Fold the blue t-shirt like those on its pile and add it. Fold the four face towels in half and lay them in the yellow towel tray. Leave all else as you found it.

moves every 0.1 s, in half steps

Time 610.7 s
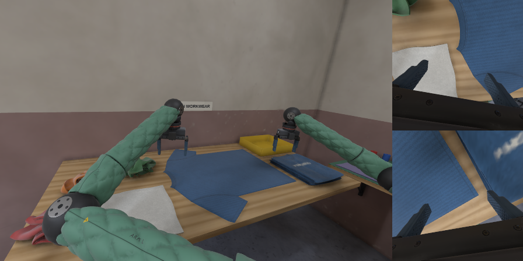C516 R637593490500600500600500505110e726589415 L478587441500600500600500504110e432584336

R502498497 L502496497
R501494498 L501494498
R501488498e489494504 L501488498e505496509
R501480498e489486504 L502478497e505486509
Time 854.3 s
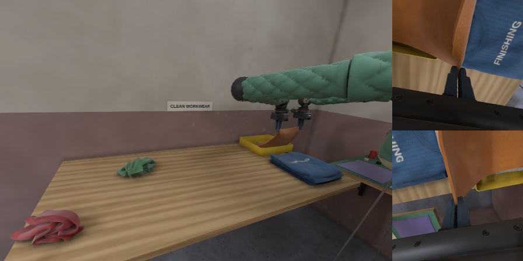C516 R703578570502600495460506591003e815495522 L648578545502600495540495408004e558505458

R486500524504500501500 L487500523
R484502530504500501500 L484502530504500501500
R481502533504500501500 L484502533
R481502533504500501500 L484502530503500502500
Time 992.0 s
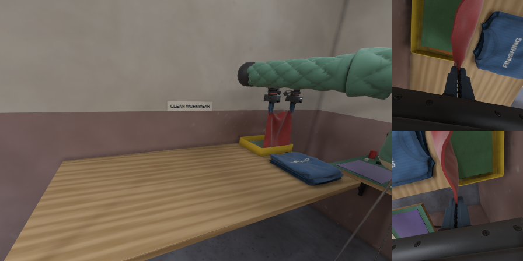C516 R693551594500600500460500592003e799471527 L642551571507600502540499408004e565488465

R489516520500500500500 L488518521
R488516521 L488516521502500501500
R488514521 L488514521
R488514521 L488514521e533516519
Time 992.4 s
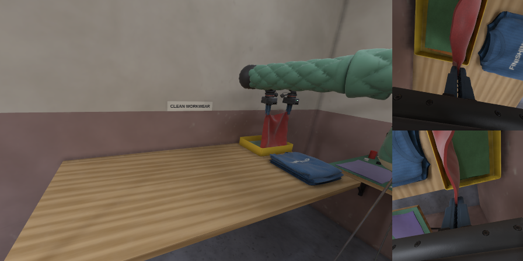C516 R690555599500600500460500592003e795473529 L639555577506600503540500408004e568491467

R488516521 L488516521e535516520
R485516522503500500500 L488516524503500500500e537520521
R488516521504500501500 L488516524504498501500e535522520
R488514524506500502500 L487512523506498502500
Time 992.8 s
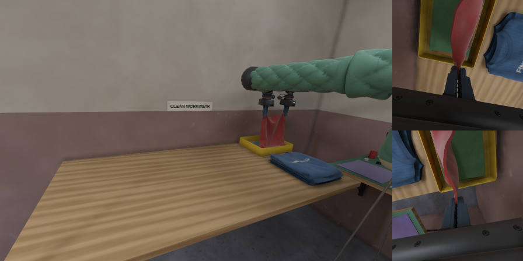C516 R688560605500600501460499592003e790475531 L637560583506600504540501408004e572492469

R488518521506500502500e456520514 L488516521506500502500
R488516521 L489518520506500502500
R489518520506500502500 L488520518506500502500
R491522518 L489524517506500502500
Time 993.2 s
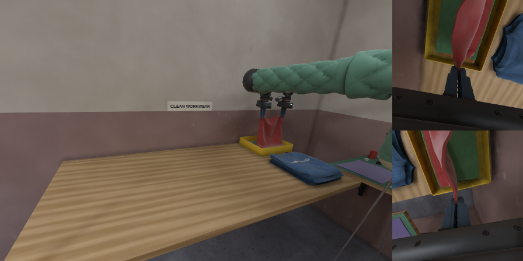C516 R685565610498600504460495591003e786478532 L634564588505600507540505408004e574495470

R489522517506500502500 L491524518506498502500
R489522517506500502500 L491522518506498502500
R491522518506502502500 L489522517506500502500
R490522515506502502500 L490522515506500502500
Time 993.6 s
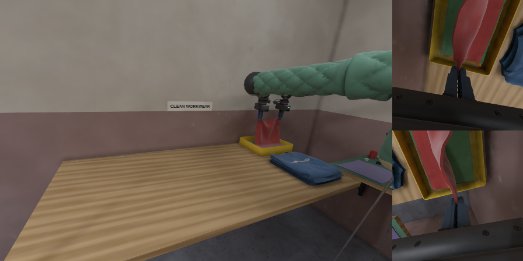C516 R683570615497600508460492591003e782481533 L632570593503599511540509409004e576498471

R490524515506500502500 L490524515506500502500
R490524515506500502500 L490524515506498502500
R490524515506500502500e458524508 L492524514506498502500
R492524514508500503500e461528507 L492524514508500503500e539522518
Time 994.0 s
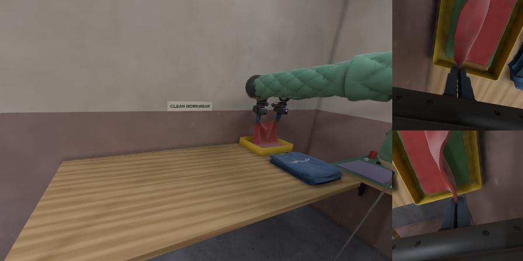C516 R681577619495599511460488591003e779484534 L631577597502599514540513409004e579502472

R493522512e464534507 L492524514508500503500e541520520
R493526512506500502500e462538506 L493524512506500502500
R492526514506500502500e461534504 L493526512506500502500
R491524511506500502500 L493526512506500502500
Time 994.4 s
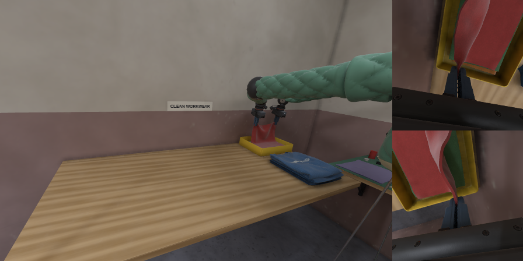C516 R680583623493599515460484590003e776488535 L629583601500598518540517410004e582503473

R491526511506500502500 L491528511506498502500
R495522509506500502500 L494522508506498502500
R496514505 L495514506
R497506500 L497506500503500502500
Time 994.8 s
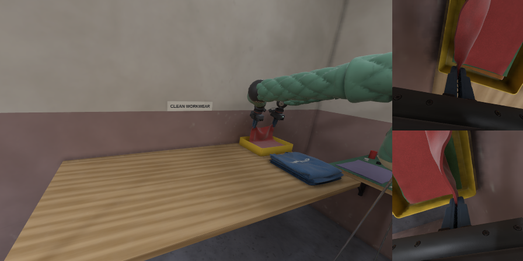C516 R679589625492598518460480590003e774491535 L628589603498598521540520411004e584507474

R498500499502500501500 L500500497
hold
hold
hold
